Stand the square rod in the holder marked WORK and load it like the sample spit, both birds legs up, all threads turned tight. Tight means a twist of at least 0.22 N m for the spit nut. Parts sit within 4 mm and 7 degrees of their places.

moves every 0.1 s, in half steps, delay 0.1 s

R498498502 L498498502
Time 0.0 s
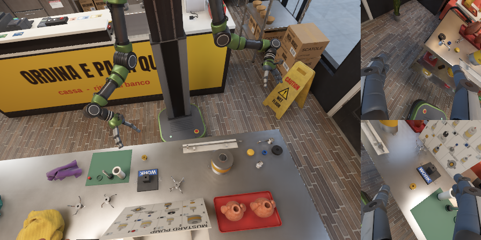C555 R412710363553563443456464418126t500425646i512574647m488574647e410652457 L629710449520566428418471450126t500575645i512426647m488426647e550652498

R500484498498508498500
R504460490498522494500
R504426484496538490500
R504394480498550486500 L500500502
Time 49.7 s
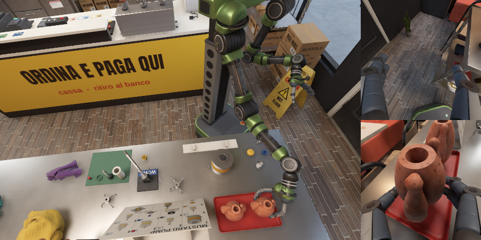C555 R579735278429556458449500586073t500456645i512547647m488544646e575702396 L677729433534561429410499456126t500575645i512426646m488426646e616721540

R502432504
R500446504
R500466502
R500482502
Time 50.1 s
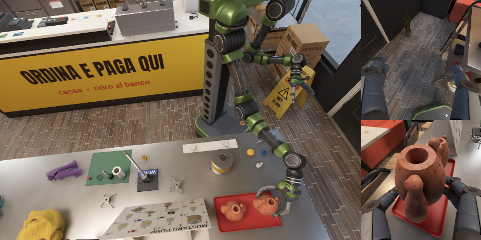C555 R579727278429556458449500586072t500456645i512547647m488544646e575702396 L677729433534561429410499456126t500575645i512426646m488426646e616721540

hold
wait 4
R502494506
hold
hold
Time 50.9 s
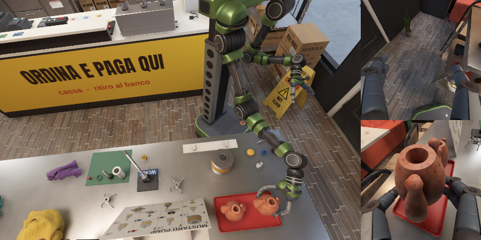C555 R580727278429556458449500586072t500456645i512547647m488544646e575702396 L677729433534561429410499456126t500575645i512426646m488426646e616721540

hold
R504464498484496504500
R502432492468492507500
R482406492450490511500
R454398495440490511500
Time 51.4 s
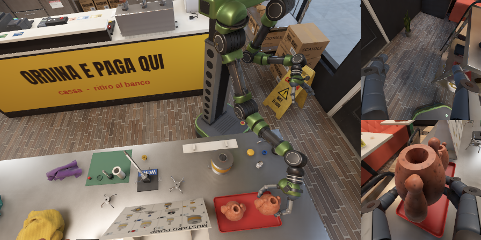C555 R580720277429549450446508584072t500456645i512547647m488544646e574704399 L677729433534561429410499456126t500575645i512426646m488426646e616721540

R416402503434492511500
R388408510434494511500
R366422520440494511500
R358432526448490511500
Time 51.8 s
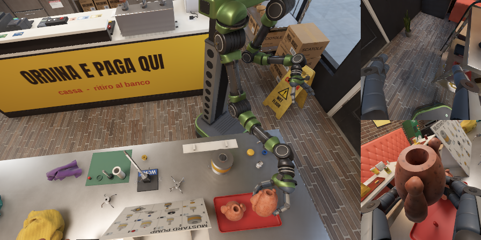C555 R562702277429518432441538571072t500456645i512547647m488544646e564713409 L677729433534561429410499456126t500575645i512426646m488426646e616721540

R359444532460486509500
R363452532470484509500
R383462530480486508500
R408472522492488506500
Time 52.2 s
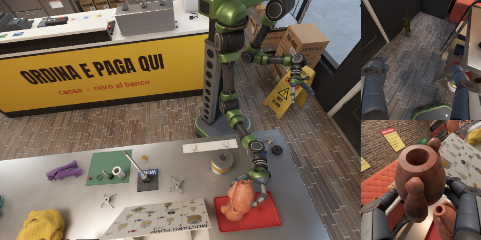C555 R541694281434501424434547558072t500456645i512547647m488544646e553718419 L677729433534561429410499456126t500575645i512426646m488426646e617721540

R436480517498492504500
R460484511500496504500
R480488508
R492492506
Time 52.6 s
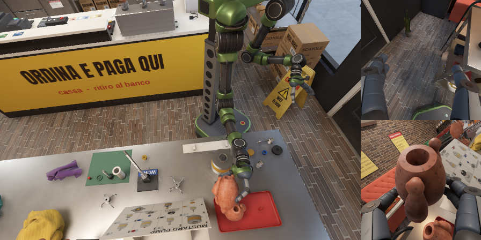C555 R530691284438498421430547554072t500456645i512547647m488544646e550719421 L677729433534561429410499456126t500575645i512426646m488426646e617721540

hold
hold
hold
hold
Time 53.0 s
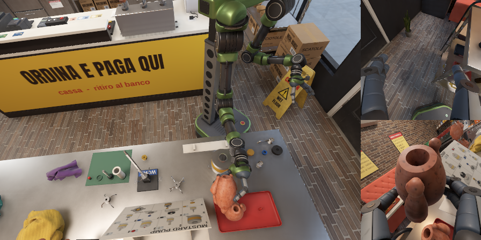C555 R530691284438497422430547554072t500456645i512547647m488544646e550719422 L677729433534561429410499456126t500575645i512426646m488426646e617721540

R508486498498494502500
R512474494494490504500
R516466492494486506500
R518464492494486506500
R518464492494486506500
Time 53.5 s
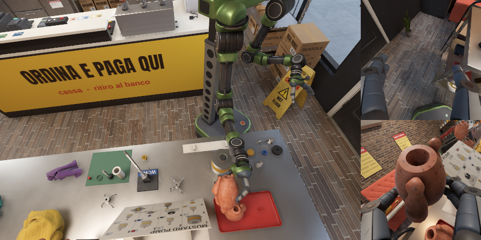C555 R532687282443494418426546548072t500456645i512547647m488544646e550719420 L677729433534561429410499456126t500575645i512426646m488426646e617721540

R518456490494486506500
R516426486486480510500
R510392482482476514500
R488388488486478514500
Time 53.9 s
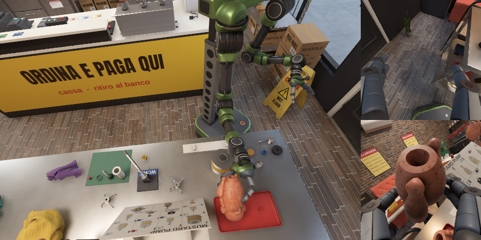C555 R535678279452487413419545538072t500456645i512547647m488544646e549717417 L677729433534561429410499456126t500575645i512426646m488426646e617721540

R462406497496484510500
R436438507508494504500
R418454513518502500500
R404460516524510498500
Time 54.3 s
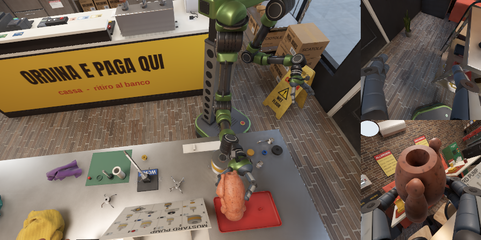C555 R529663278460483410414541530072t500456645i512547647m488544646e544715412 L677729433534561429410499456126t500575645i512426646m488426646e617721540

R392458518530514497500
R376454520538520493500
R360450524544526491500
R350444527550530489500
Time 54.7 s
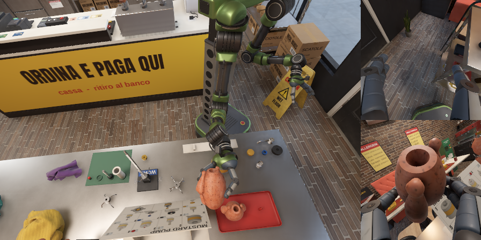C555 R506656281451505413419535547072t500456645i512547647m488544646e537711405 L677729433534561429410499456126t500575645i512426646m488426646e617721540

R347440531552534487500
R349436533554536487500
R353434533556536487500
R357432534558536487500
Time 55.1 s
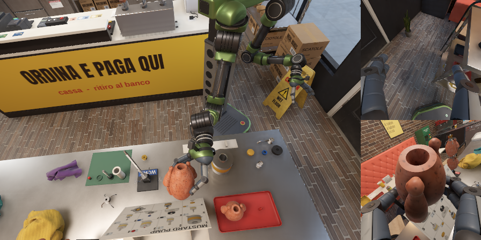C555 R483648286438531428431524569072t500456645i512547647m488544646e525697390 L677729433534561429410499456126t500575645i512426646m488426646e617721540

R365432534556534487500
R383440530548530489500
R410452524538524491500
R446470515524514494500
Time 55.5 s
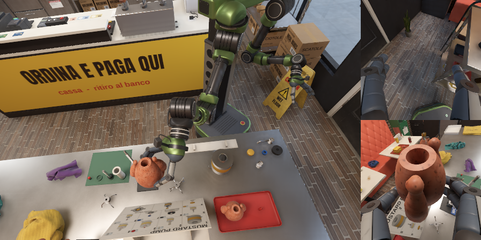C555 R460639291430555455448504585072t500456645i512547647m488544646e512675378 L677729433534561429410499456126t500575645i512426646m488426646e617721540

hold
hold
hold
hold
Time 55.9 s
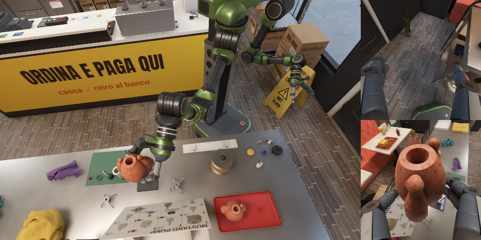C555 R455637293429560462452498587072t500456645i512547647m488544646e510671376 L677729433534561429410499456126t500575645i512426646m488426646e617721540

R479498530
R457500555498502502500
R433500581
R424500591498502502500
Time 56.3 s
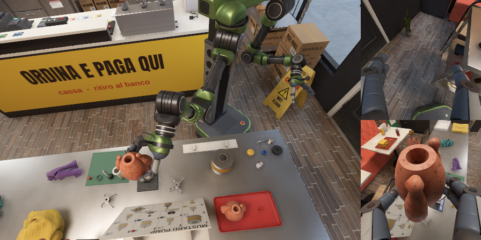C555 R449638299429559462452498588072t500456645i512547647m488544646e506674380 L677729433534561429410499456126t500575645i512426646m488426646e617721540

R420500597498502502500
R424504593498502502500
R441510575
R457520555
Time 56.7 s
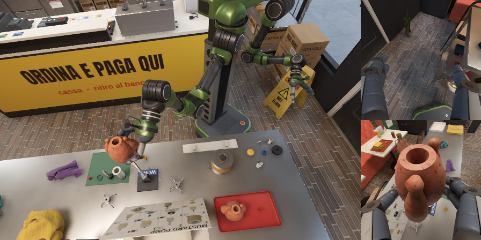C555 R437638313428558462453499588072t500456645i512547647m488544646e498678388 L677729433534561429410499456126t500575645i512426646m488426646e617721540

R477532532
R492544516500502500500
R500566506
R502586504
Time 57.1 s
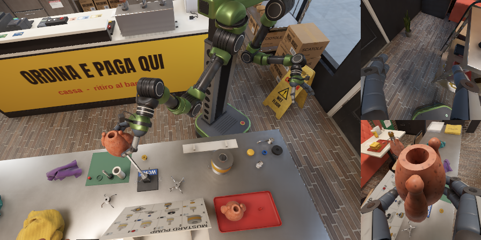C555 R433647318428558463453499588072t500456645i512547647m488544646e499684393 L677729433534561429410499456126t500575645i512426646m488426646e617721540

R502606504
R500616504
R500622504
R502624504
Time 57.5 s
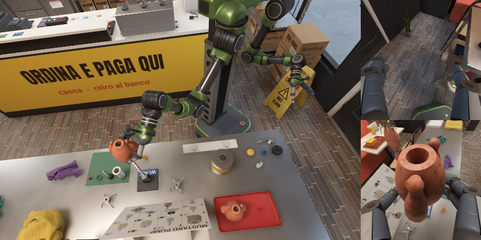C555 R433664318428558463454499589072t500456645i512547647m488544646e505695400 L677729433534561429410499456126t500575645i512426646m488426646e617721540

R502626504
R502626504
R502626504
R502624504
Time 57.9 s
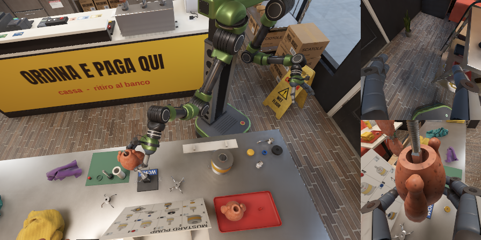C555 R433687318427558463454499589072t500456645i512547647m488544646e512705408 L677729433534561429410499456126t500575645i512426646m488426646e617721540

R502624504
R502620504
R502608504
R500590504
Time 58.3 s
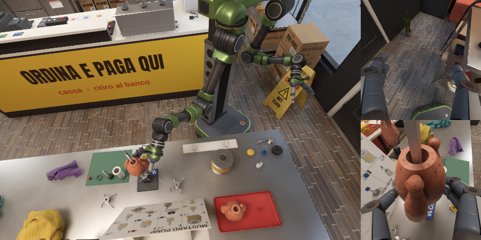C555 R433709318427558463454499589072t500456645i512547647m488544646e518711415 L677729433534561429410499456126t500575645i512426646m488426646e617721540

R502566504
R500544504
R502524504
hold
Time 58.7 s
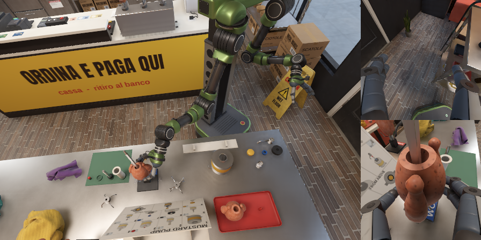C555 R433721318427558463454499589072t500456645i512547647m488544646e520712417 L677729433534561429410499456126t500575645i512426646m488426646e617721540

hold
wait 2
R500500502t500507500i500493500m500493500
Rt500502500i500498500m500498500
Rt500499501i500501500m500501500
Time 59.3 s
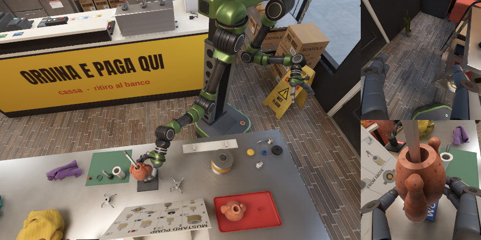C555 R433721319427558463454499589074t500455645i512548647m488545646e520712417 L677729433534561429410499456126t500575645i512426646m488426646e617721540

Rt500498501i500502500m500502500
Rt500497500i500503500m500503500
Rt500497500i500504500m500504500
Rt500488500i500511500m500512500
Rt500487500i500511500m500513500
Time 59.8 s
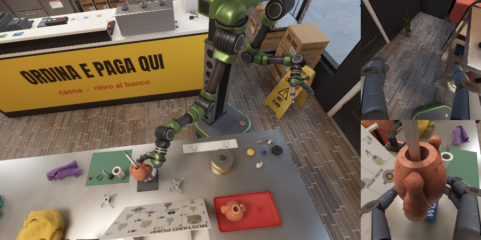C555 R433722318427558463454499589085t500449646i512553647m488550646e520712417 L677729433534561429410499456126t500575645i512426646m488426646e617721540

Ri500507500
Rt500495500
hold
hold
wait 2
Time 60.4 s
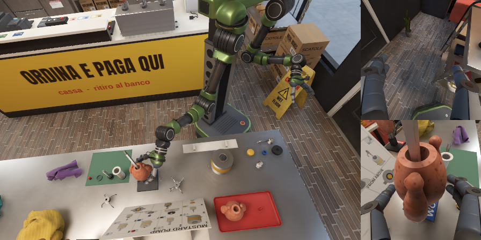C555 R433722319427558463454499589104t500439646i512560647m488560646e520712417 L677729433534561429410499456126t500575645i512426646m488426646e617721540

R524478514
R548460529
R571442541
R583438545500498502500t500504500i500496500m500495500
R595456540500486504500t500512500i500489500m500487500
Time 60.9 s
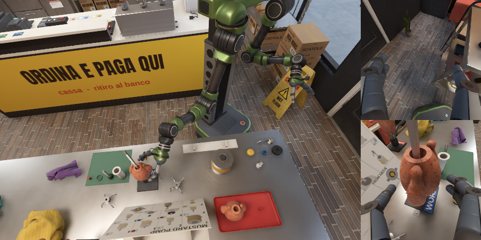C555 R441715323427558463454499589104t500439646i512560647m488560646e526716421 L677729433534561429410499456126t500575645i512426646m488426646e617721540

R604484530500472508500i500488500m500487500
R604518512502458512500t500511500i500489500m500487498
R596538494504448516500t500511494i500488494m500487491
R580550475504442516500t500512490i500488490m500486485
